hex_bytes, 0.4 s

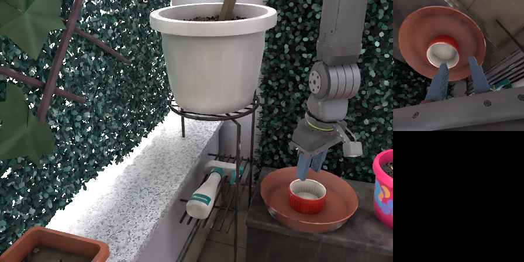R 234 439 660, -4 98 18, -82 7 -57, 36. Camera 785, -1 45 89, 100 3 0

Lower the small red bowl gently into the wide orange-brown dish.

82680F7A2800800800ACB
